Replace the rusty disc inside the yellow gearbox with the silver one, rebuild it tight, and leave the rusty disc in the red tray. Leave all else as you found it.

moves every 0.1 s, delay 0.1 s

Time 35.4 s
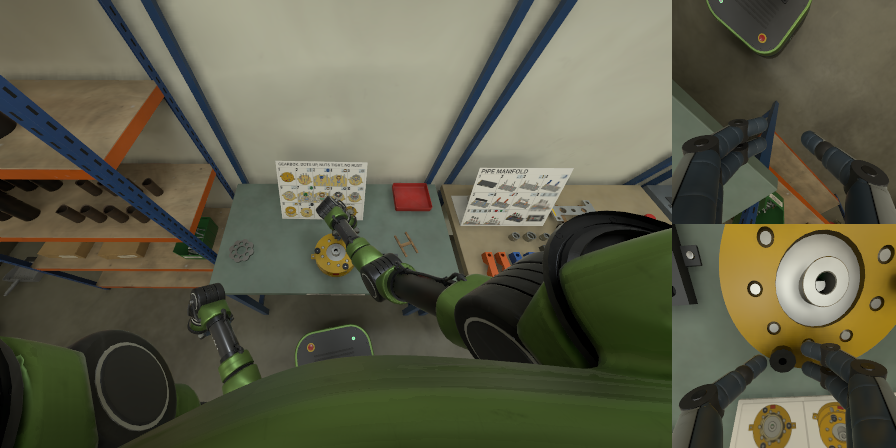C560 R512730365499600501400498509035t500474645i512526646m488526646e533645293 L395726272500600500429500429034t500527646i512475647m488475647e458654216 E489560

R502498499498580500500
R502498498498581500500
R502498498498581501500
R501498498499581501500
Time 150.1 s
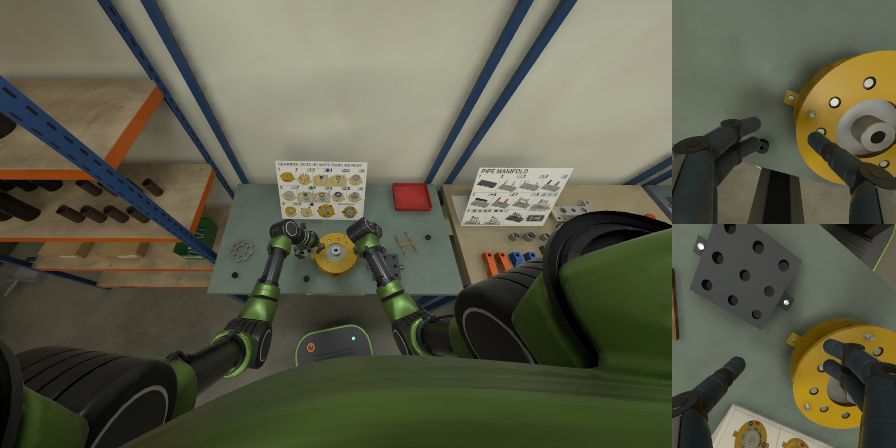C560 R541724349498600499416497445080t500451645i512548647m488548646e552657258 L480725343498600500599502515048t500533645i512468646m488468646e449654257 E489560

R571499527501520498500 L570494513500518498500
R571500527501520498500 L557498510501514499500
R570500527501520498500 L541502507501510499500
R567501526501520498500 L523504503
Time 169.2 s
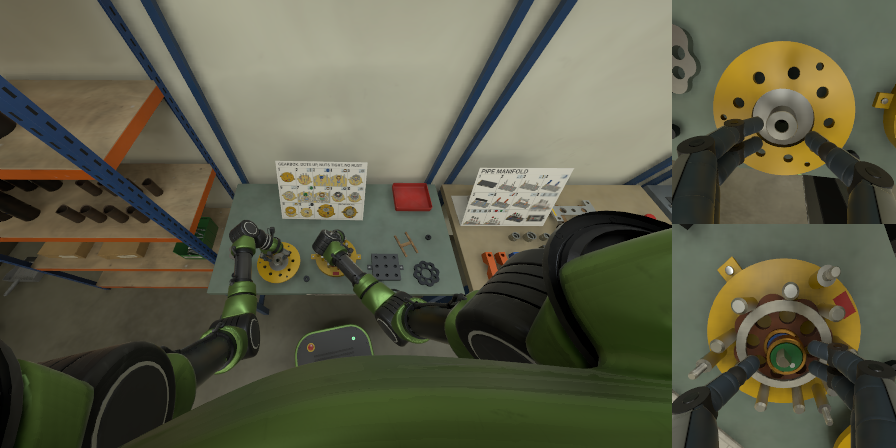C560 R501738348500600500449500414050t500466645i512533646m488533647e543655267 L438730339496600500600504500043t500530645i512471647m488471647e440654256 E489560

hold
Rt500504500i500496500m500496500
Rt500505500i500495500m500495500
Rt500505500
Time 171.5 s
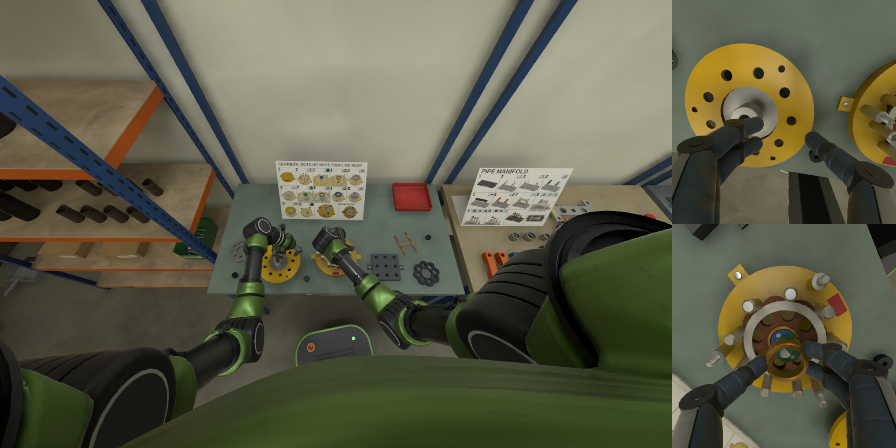C560 R503730348500600500448500414034t500476644i512527646m488527646e544655266 L453726341496600499600504508043t500530645i512471647m488471647e443654255 E489560

R559487503500506500500 L576499509501488498500
R572494503499508500500t500531485 L576499509501489498500
R577498503499509500500 L576499509501489498500
R579500504500509500500 L572500510501489498500
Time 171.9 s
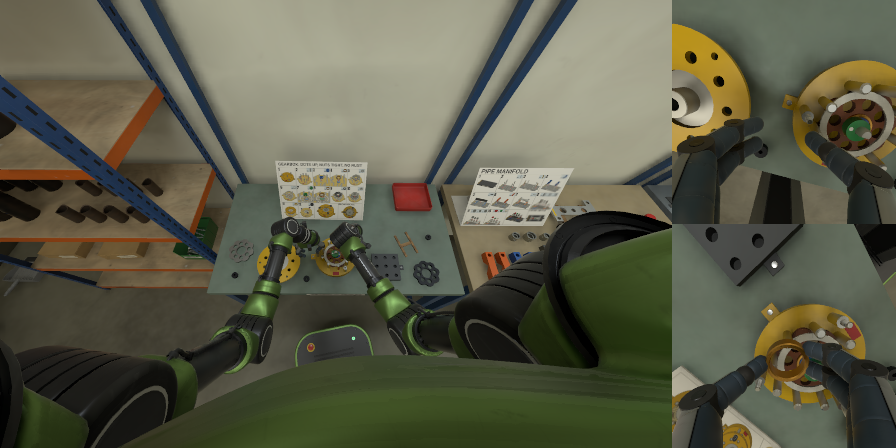C560 R524726349499600499442499419034t500476644i512527646m488527646e551657258 L480726345498600499597502522043t500530645i512471647m488471647e449654258 E489560

R580502504500509500500 L566502509501490498500
R580502504500509499500 L552506506501492498500
R580502504500509499500 L536509504501494498500
R580502503500510499500 L520508502
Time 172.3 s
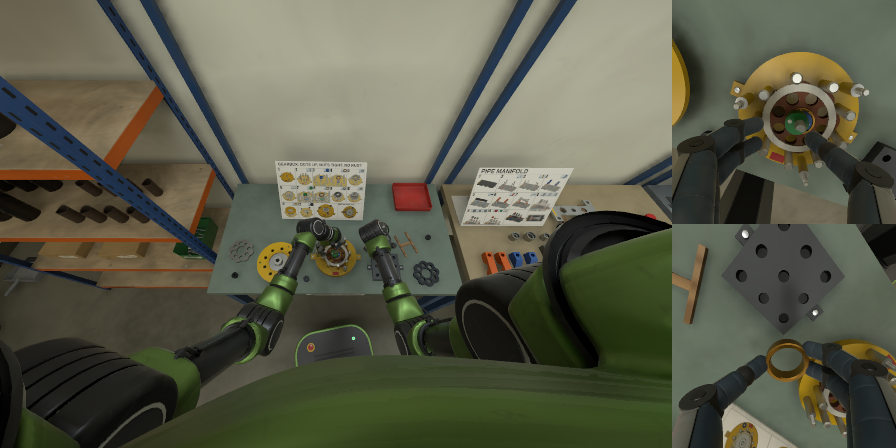C560 R546727351498600499435498424034t500476644i512527646m488527646e553657254 L497728347499600499595501531042t500530645i512471647m488471647e453652261 E489560

R580502503500510499500
R580502503501509499500
R580501504501509499500
R580501504500509499500
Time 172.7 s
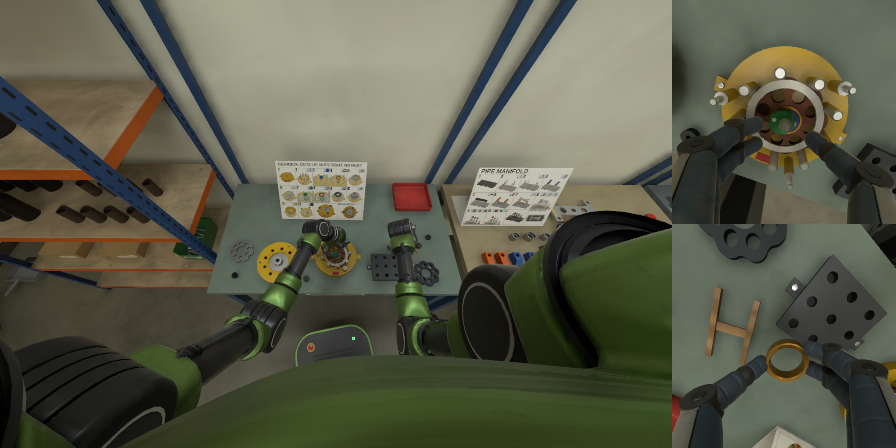C560 R576728352498600499426498433034t500476644i512527646m488527646e553657256 L501729348500600500594500533042t500530645i512471647m488471647e455651263 E489560

R580502505500509500500
R580504504500509500500
R579507504500509499500
R576516504500509499500
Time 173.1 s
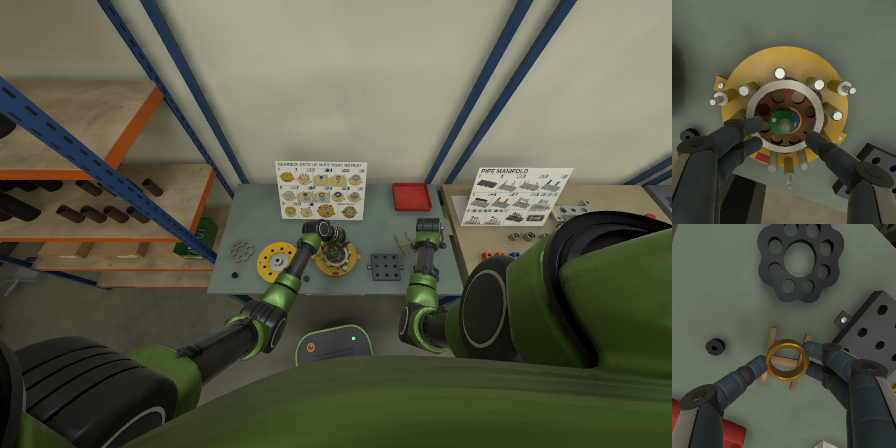C560 R598729353497600499421497439034t500476644i512527646m488527646e556656262 L501729348500600500594500533042t500530645i512471647m488471647e455651263 E489560

R570527504500508499500
R555538503500507499500
R538544501
R520540500
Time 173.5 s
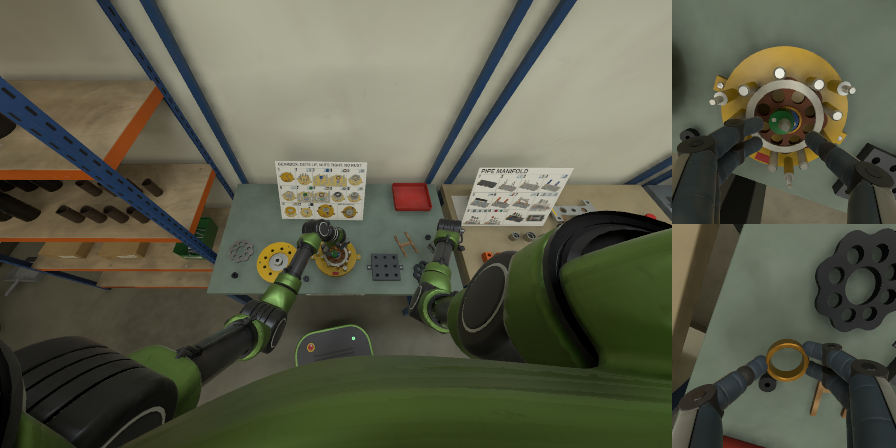C560 R621741354497600499415497447034t500476644i512527646m488527646e566653276 L501729347500600500594500533042t500530645i512471647m488471647e455651263 E489560

R508530500t500524491i500476492m500476492
R501517500t500508498i500492498m500491498
Rt500499500i500501500m500501500
Rt500498500i500502500m500502500 L499499498
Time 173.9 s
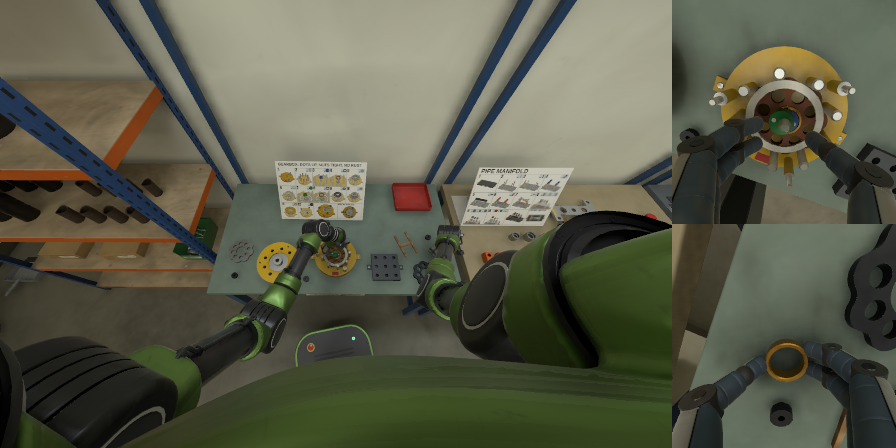C560 R623748354498600499415498448036t500474644i512528646m488528647e569651281 L501729347500600500594500533042t500530645i512471647m488471647e455651263 E489560

Rt500498500i500503500m500503500
Rt500497500i500503500m500503500
Rt500497500i500503500m500503500
Rt500497500i500502500m500503500
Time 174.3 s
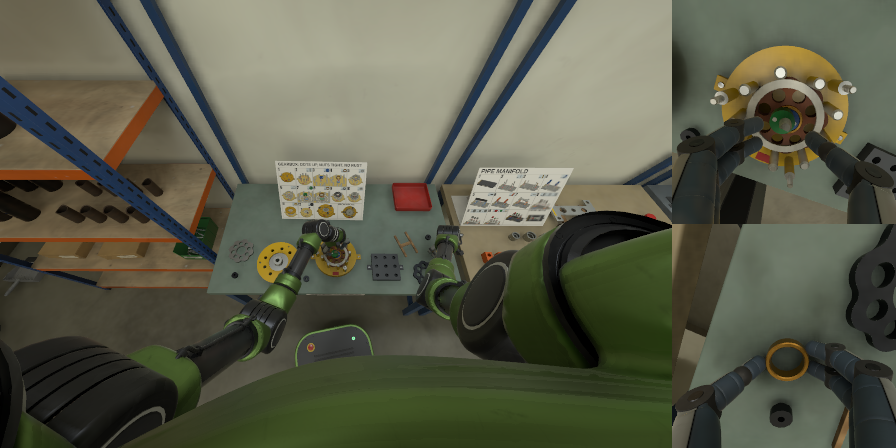C560 R623749355498600499415498447042t500472644i512531647m488531647e570651281 L501729347500600500594500533042t500530645i512471647m488471647e455651263 E489560

Rt500497500i500501500
Rm500502500
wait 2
R499490498 L499505499
R499481498t500493501i500504500m500505500 L499512499
R500474499t500485501i500513500m500512500 L499519499
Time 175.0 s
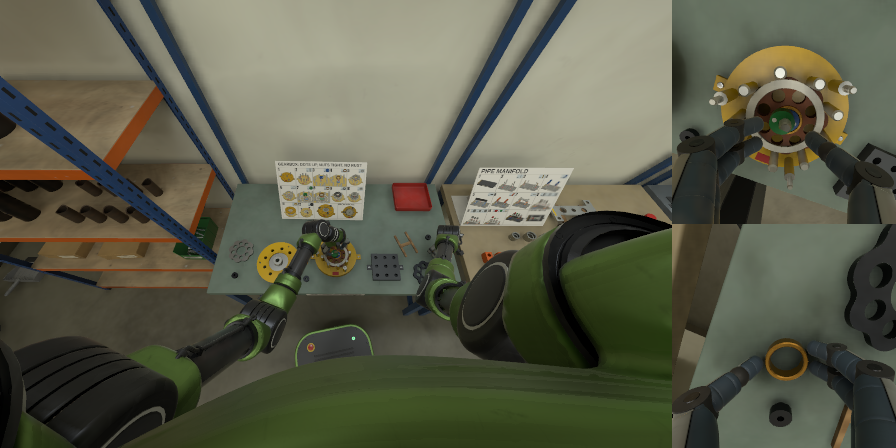C560 R623748354498600499415497448046t500470644i512532647m488533647e569651281 L501730347500600500594500533042t500530645i512471647m488471647e455651263 E489560

R500474499t500479501i500520500m500518500 L499522499
R499482499 L499522498
Rt500490500 L499519498
L499512499
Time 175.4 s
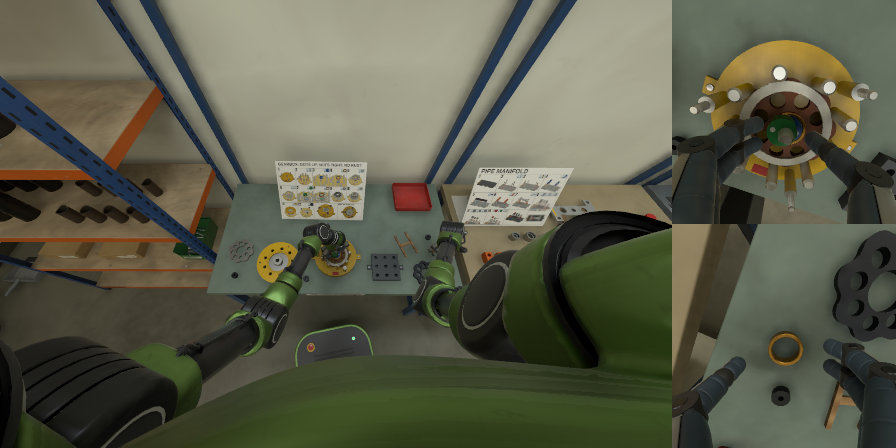C560 R623741354498600499415498448083t500450645i512550647m488550647e567653277 L501737347500600500594500533042t500530645i512471647m488471647e456650265 E489560

R500498499
L499502499
Lt500496500i500504500m500505500
Lt500495500i500505500m500506500
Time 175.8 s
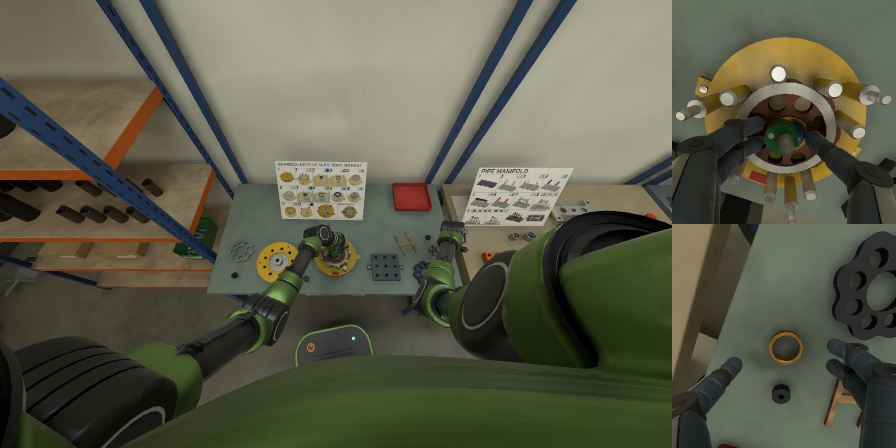C560 R623740354498600499415498448087t500447645i512552647m488552647e567653277 L501740347500600500594500533042t500530645i512471647m488471647e456650266 E489560

Lt500495500i500505500
Lt500495500i500505500m500506500
R499499499 Lt500495500i500505500m500506500
Lt500501500i500505500m500506500
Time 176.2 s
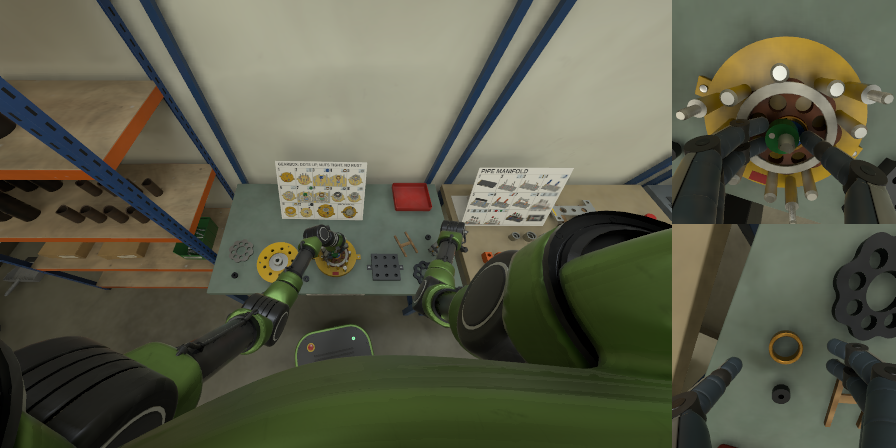C560 R623740354498600499415498448087t500447645i512552647m488552647e567653277 L501740347500600500594500533030t500525646i512477647m488478647e456650267 E489560

Lt500499500i500501500m500501500
Lt500493498i500505499m500506498
Lt500491498
Lt500492498
Li500505498m500506498
Lt500493498m500507498
Lt500492498i500506498
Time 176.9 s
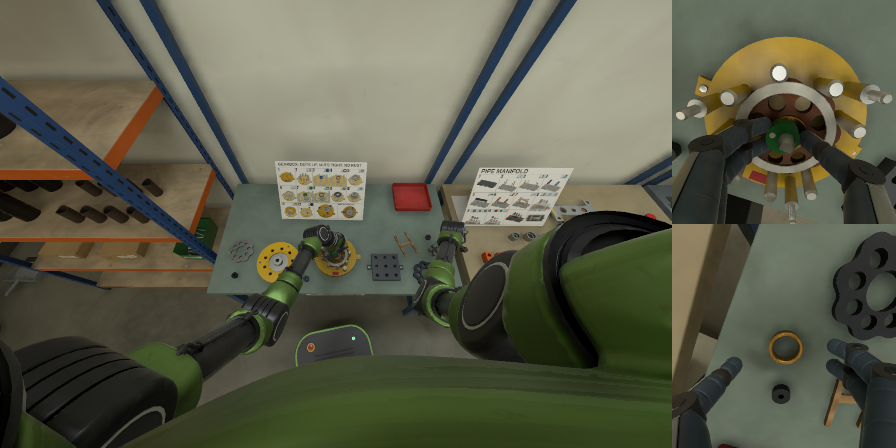C560 R623740354498600499415498448087t500447645i512552647m488552647e567653277 L501740347500600500594500533028t500524645i512479647m488479647e456650266 E489560

Lt500491497i500507498m500508497
hold
Lt500489497i500508498m500509497
Li500509497m500510497
Lt500489497
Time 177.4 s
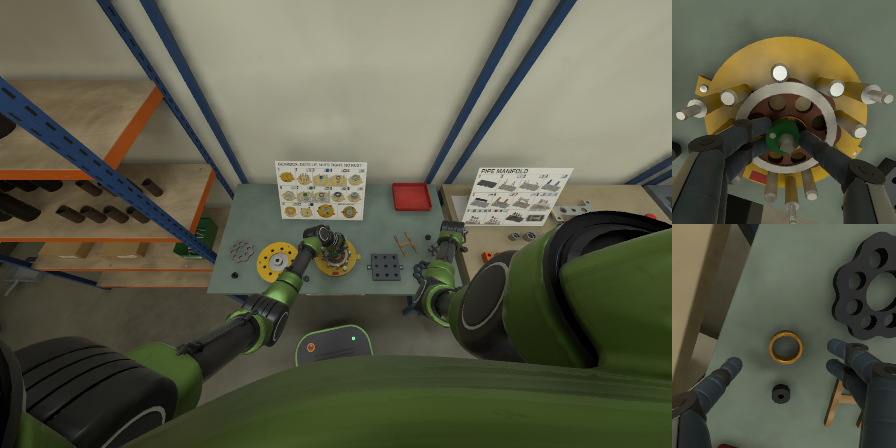C560 R623740354498600499415498448087t500447645i512552647m488552647e567653277 L500740347500600500594500533026t500522645i512479647m488480647e456650266 E489560

hold
R498498499 Lt500488496i500510497m500512496
L499500499
Lt500486495i500512496m500513496
hold
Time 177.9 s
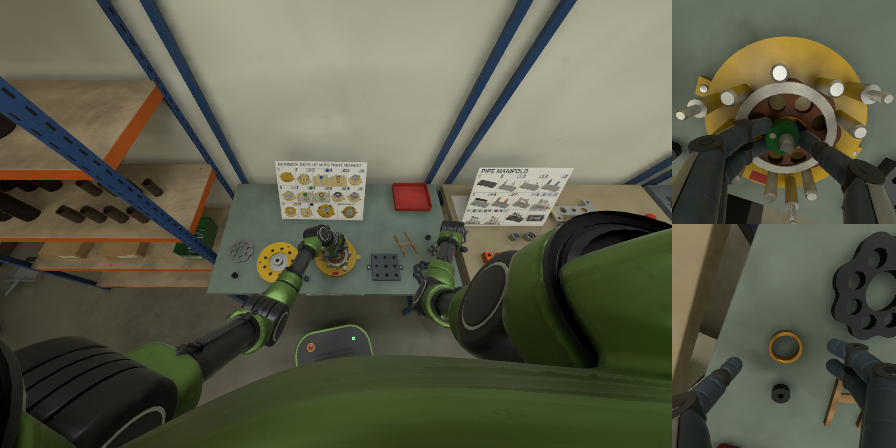C560 R623740354498600499415498448087t500447645i512552647m488552647e567653277 L500740347500600500594500533025t500522645i512479646m488480647e456650266 E489560

Lt500485495i500513496m500514495
hold
Lt500483494i500514495m500516495
L499496499
L499489499t500482493i500516494m500517494
L499481499
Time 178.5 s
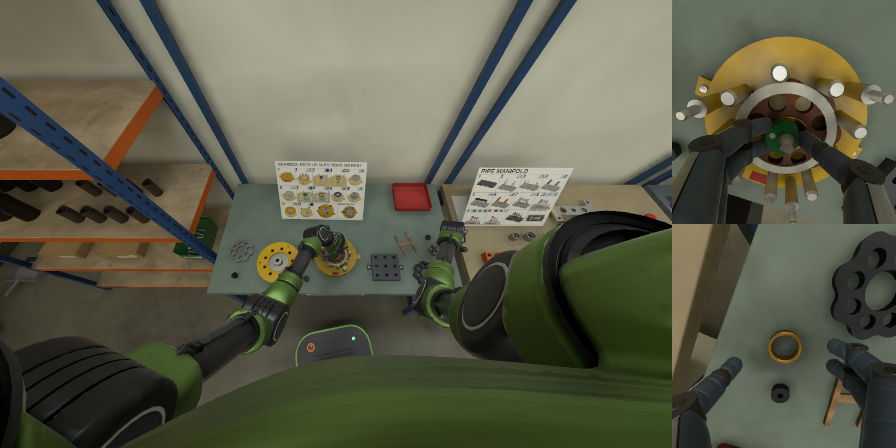C560 R623740354498600499415498448087t500447645i512552647m488552647e567653277 L500740347500600500594500533025t500522644i512480646m488480647e456650266 E489560

L499475499t500480492i500517494m500518493
L495472498500499500500
L485472495500496500500t500479492i500518494m500519493
L470476492500491500500
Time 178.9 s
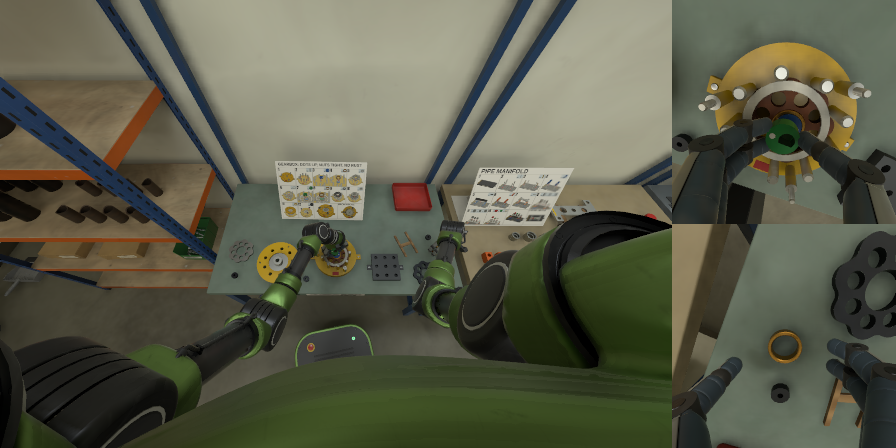C560 R623740354498600499415498448087t500447645i512552647m488552647e567653277 L500732347500600500594500534024t500522644i512480646m488480647e454652262 E489560

L453484488500486501500t500477491i500519493m500520492
L439491485500482501500
L431497483500480501500t500476490i500520492m500522491
L428500482500480500500
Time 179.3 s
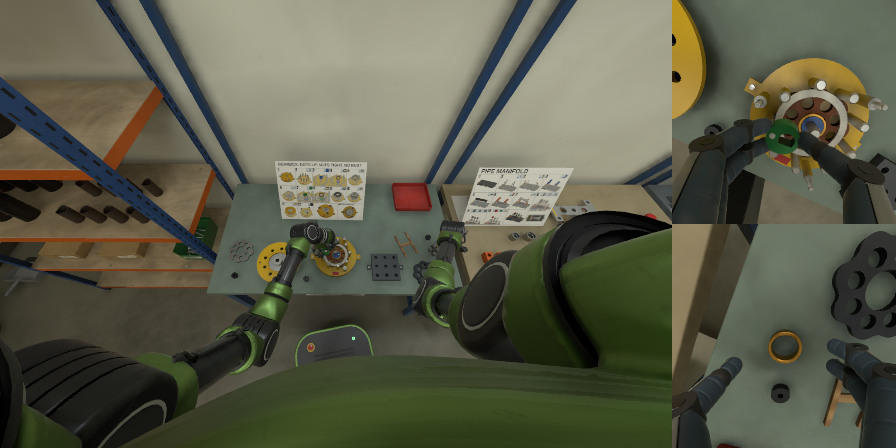C560 R623740354498600499415498448087t500447645i512552647m488552647e567653277 L488727344500600500589500545024t500521644i512480646m488480647e449654254 E489560

L427502482500479500500t500475488i500522491m500523490
L428502482499479501500
L428502483499479501500t500473488i500523491m500524490
L427502483499479501500
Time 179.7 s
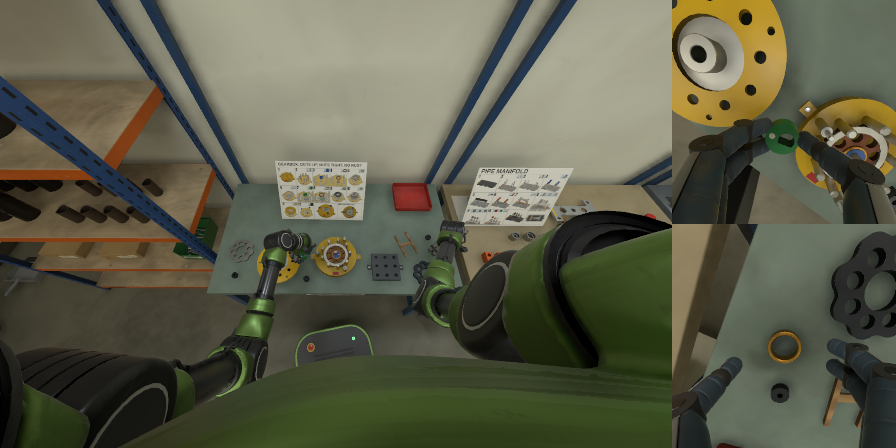C560 R623740355498600499415498448087t500447645i512552647m488552647e567653277 L465727339500600500576500564024t500521644i512480646m488480646e445656243 E489560

L427502483500479501500t500473488i500524490m500526489
L427502482500479501500t500472486i500525489
L427502482500479501500
L427504482500479501500t500471486i500526489m500527488
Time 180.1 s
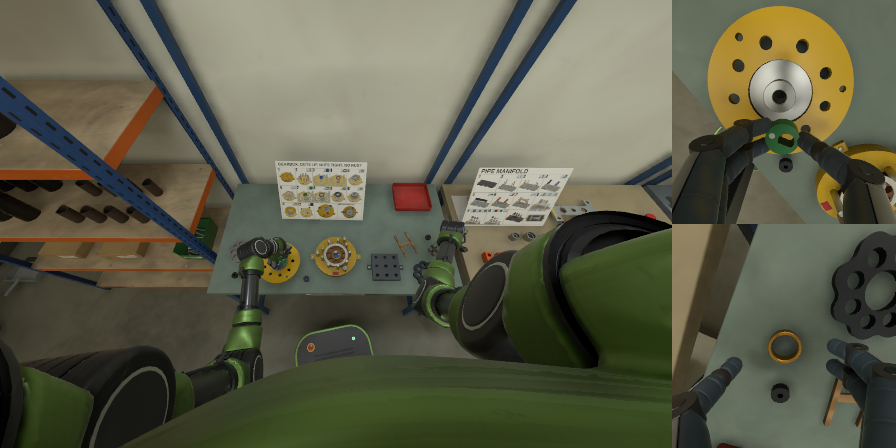C560 R623740355498600499415498448087t500447645i512552647m488552647e567653277 L441728334500600499559500581024t500521644i512480646m488480646e444657236 E489560

L427506483499479502500
L429514483499479502500t500470485i500527488m500528487
L432524484499480501500
L443535486500484501500t500469484i500528487m500529486
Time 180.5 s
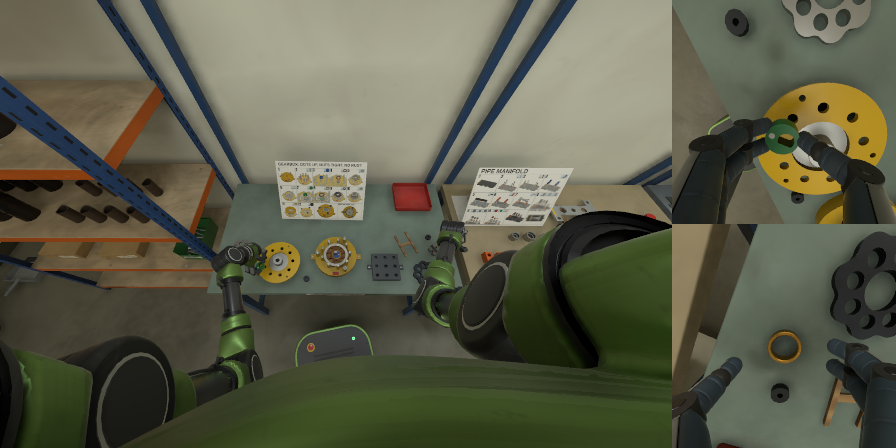C560 R623740355498600499415498448087t500447645i512552647m488552647e567653277 L415731329500600499536501593023t500521644i512480646m488480646e443657236 E489560

L458543490500488501500
L475543494500493501500
L487536497
L495524498t500483494i500515495m500515495
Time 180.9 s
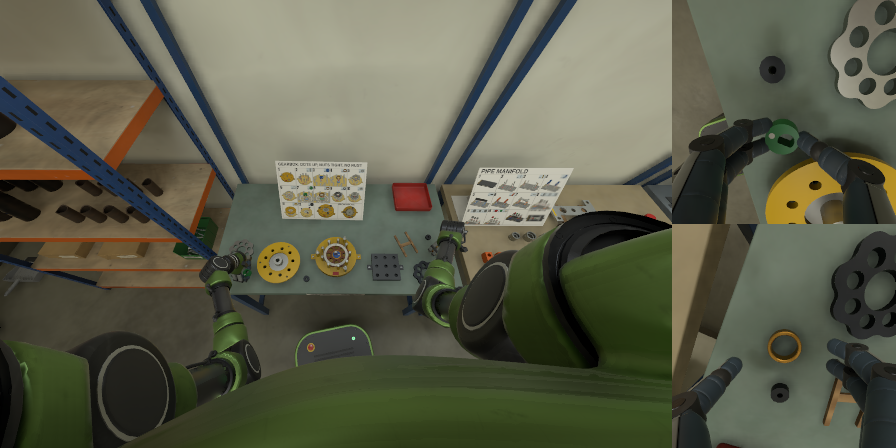C560 R623740355498600499415498448087t500447645i512552647m488552647e567653277 L403743326500600498524502597023t500521644i512480646m488480646e441656240 E489560

Lt500499500i500501500m500501500
Lt500501500i500499500m500499500
Lt500502500i500497500m500497500
Lt500503500i500497500m500497500
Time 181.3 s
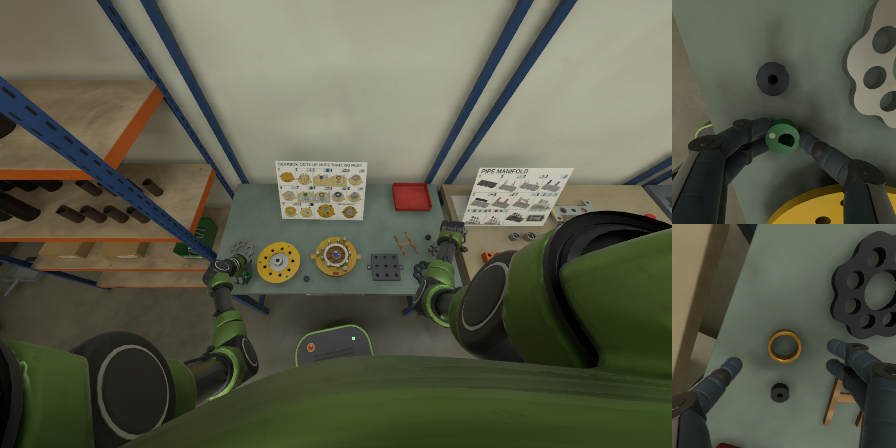C560 R623740355498600499415498448087t500447645i512552647m488552647e567653277 L402749326500600498523502597028t500523645i512478647m488478647e439656243 E489560

Li500497500m500496500
Lt500502500
Lt500500499m500497500
hold
hold
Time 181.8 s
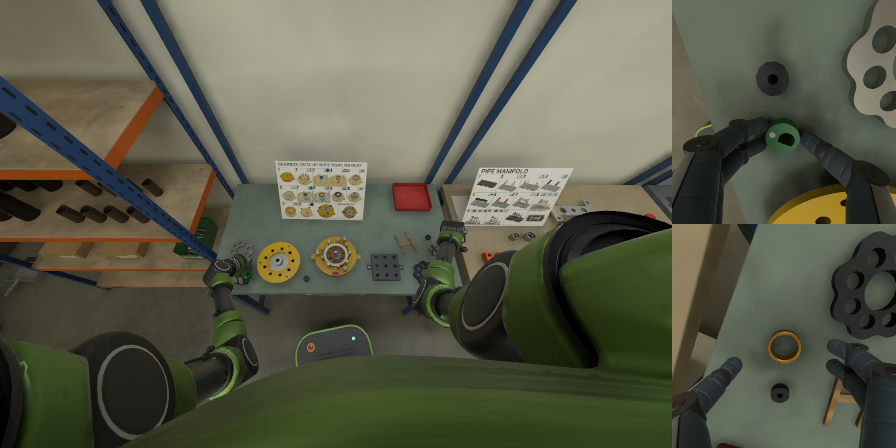C560 R623740355498600499415498448087t500447645i512552647m488552647e567653277 L402749326500600498523502597033t500525644i512475646m488475647e439656243 E489560

hold
Lm500501500
hold
Li500499499
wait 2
R496492499 L500490499
R490484498500501500500 L500481499t500504501i500495501m500494500
R473479497 L499475499t500514502i500486501m500485500
R456479496500502500500 L499476499t500523502i500479501m500478500
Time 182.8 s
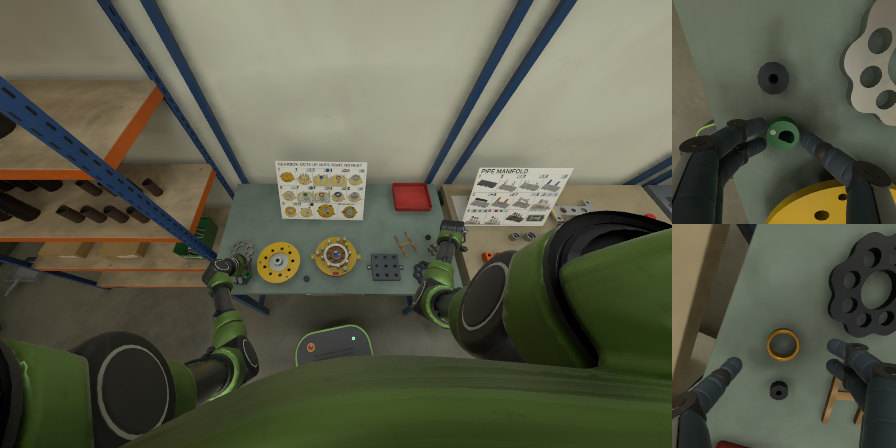C560 R621737354498600499415498448087t500447645i512552647m488552647e565654274 L402745325500600498523502597037t500527644i512472646m488473647e440656241 E489560

R439483495500503500500 L499483499t500523501i500478500m500478500
R429488495500503500500 Lt500516500
R423492495500503500500
R422494495500503500500
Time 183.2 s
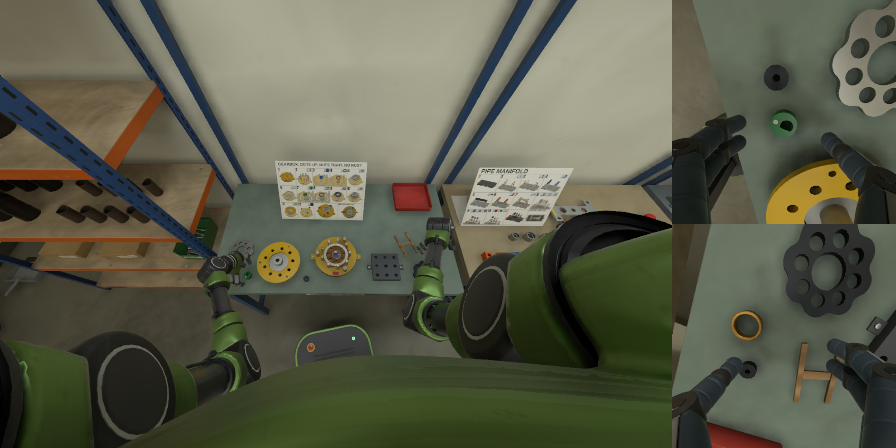C560 R605732354498600499413498450087t500447645i512552647m488552647e559655268 L401740326499600498523502597081t500550646i512451647m488451647e441656240 E489560

R422495495500503500500
R422496495500504501500 Lt500501500
R422496494500504501500
R422496495 L500499499
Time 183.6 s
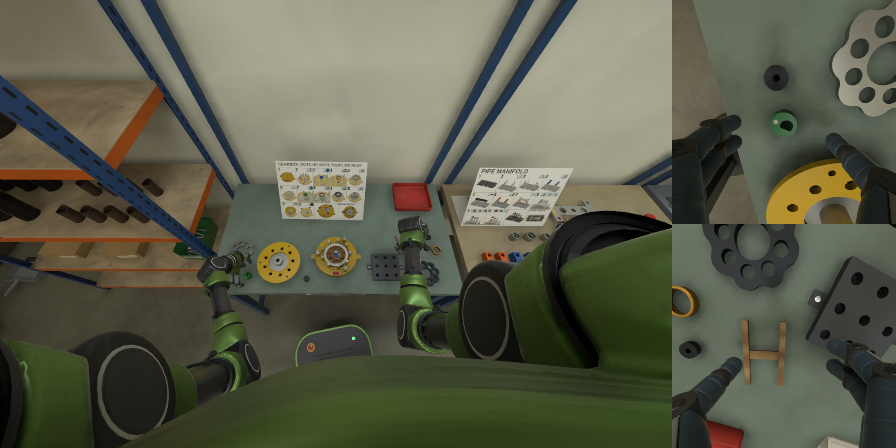C560 R577731353499600499411499454087t500447645i512552647m488552647e554656260 L402740326500600498523502597087t500553646i512448647m488448647e441656240 E489560

R421496494500503501500
R421496495500503500500
R421495495500504501500
R421495495
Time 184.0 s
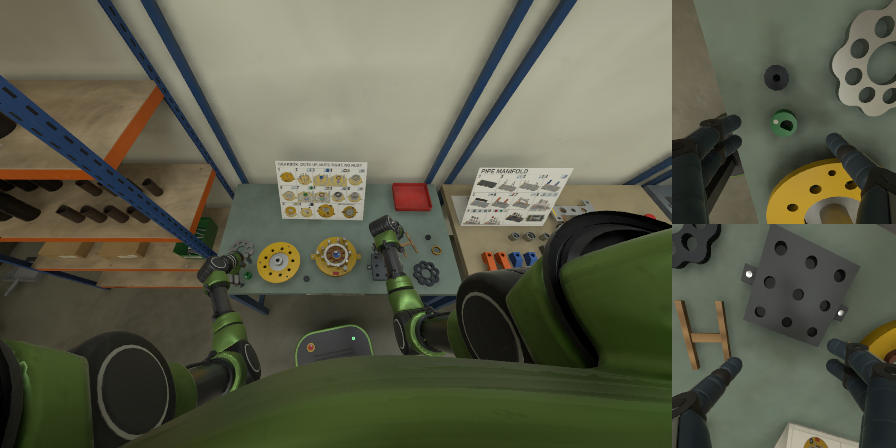C560 R552729351499600500410499457087t500447645i512552647m488552647e552656261 L402740326500600498523502597087t500553646i512448647m488448647e441656240 E489560

R421495495500503501500
R421496495500503501500
R424497495499503501500
R430498496499503501500
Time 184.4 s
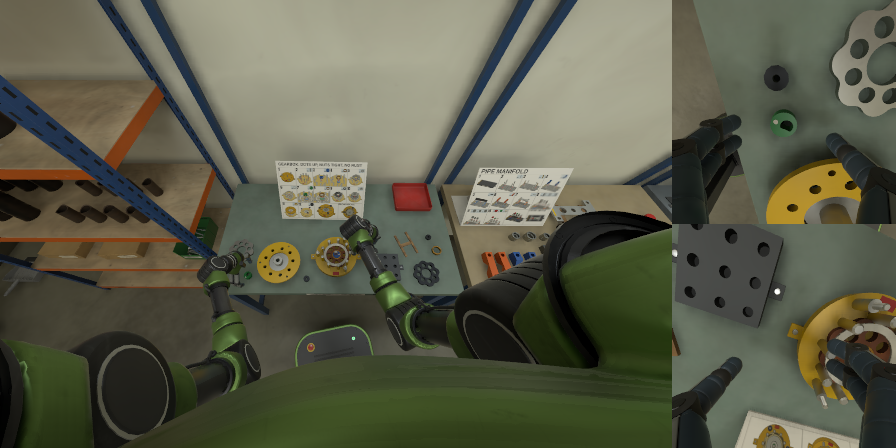C560 R527728350500600501408500460087t500447645i512552647m488552647e546655267 L402740326500600498523502597087t500553646i512448647m488448647e441656240 E489560

R444500497
R459503497500502501500
R477504498
hold
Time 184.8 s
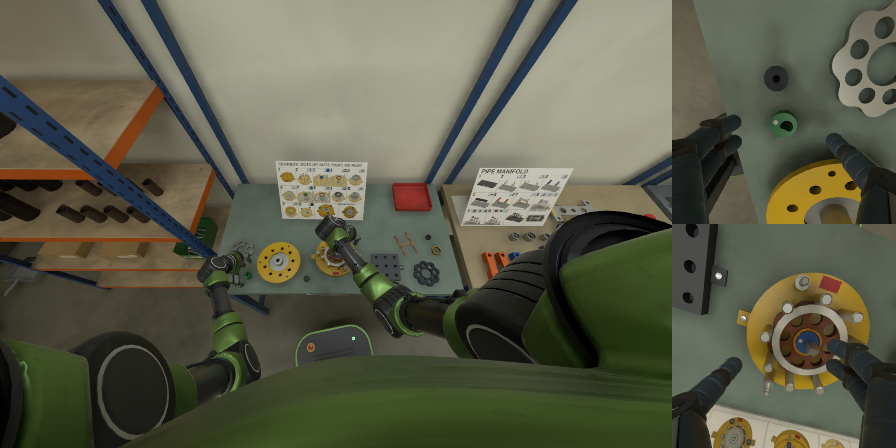C560 R509728349499600500407499463087t500447645i512552647m488552647e540654273 L402740326500600498523502597087t500553646i512448647m488448647e442656240 E489560

hold
R500500499
hold
hold
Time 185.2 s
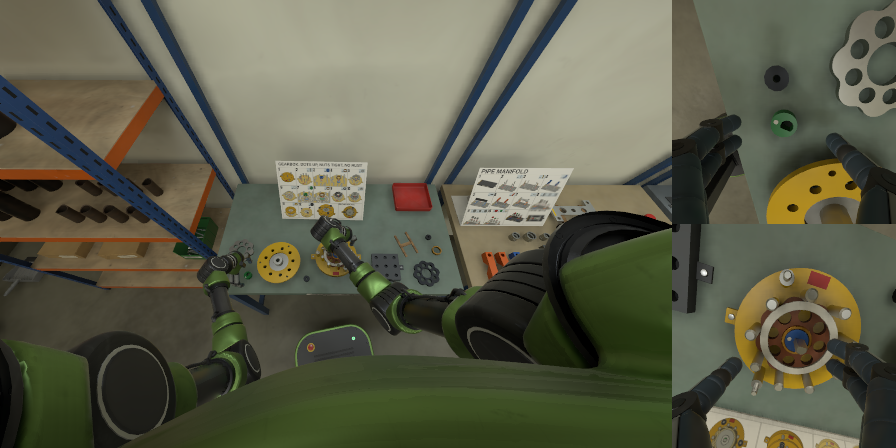C560 R507729349499600500407499463087t500447645i512552647m488552647e540654273 L402740326500600498523502597087t500553646i512448647m488448647e441656240 E489560

hold
hold
R502500499 L502499500
hold
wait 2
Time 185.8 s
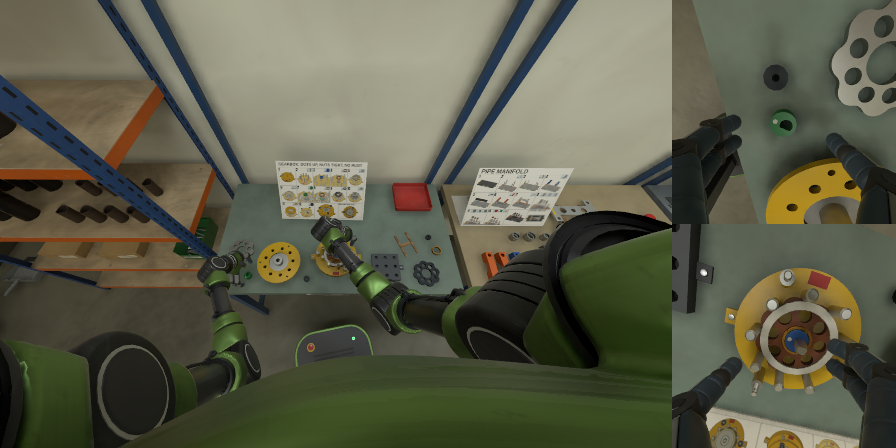C560 R507729349499600500407499463087t500447645i512552647m488552647e540654273 L402740326500600498523502597087t500553646i512448647m488448647e441656240 E489560

hold
R501508499
R500518499
R500527499
R500531499
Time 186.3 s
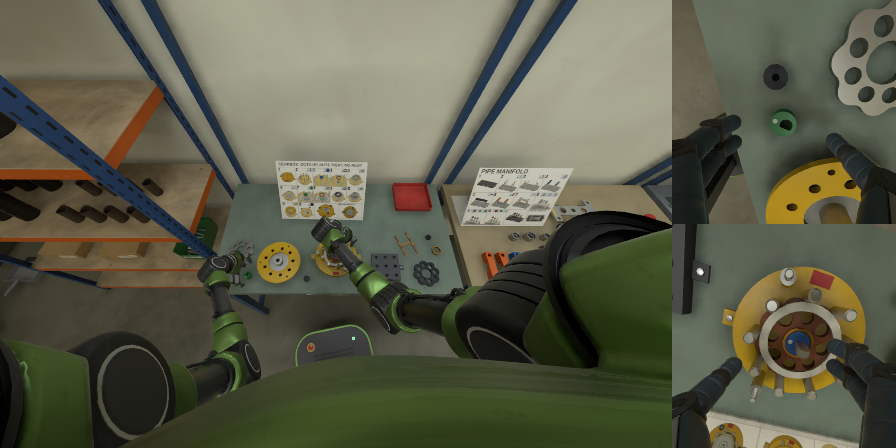C560 R507734349499600500407499463087t500447645i512552647m488552647e539653274 L402740326500600498523502597087t500553646i512448647m488448647e441656240 E489560

R501531499500500500500
R501528499
R501519499
R501510499500500500500
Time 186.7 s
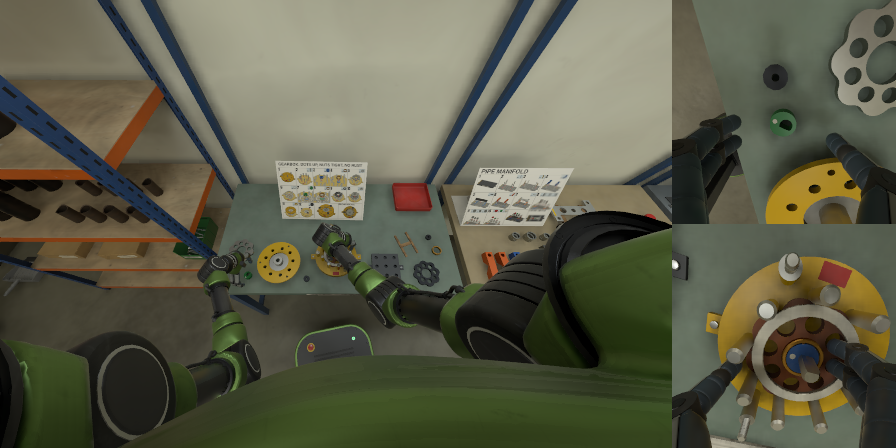C560 R507743349499600500407499463088t500447645i512552647m488552647e537652278 L402740326500600498523502597087t500553646i512448647m488448647e441656240 E489560

R501504499
R501503499t500505500i500496500m500496500
Rt500506500i500495500m500495500
hold
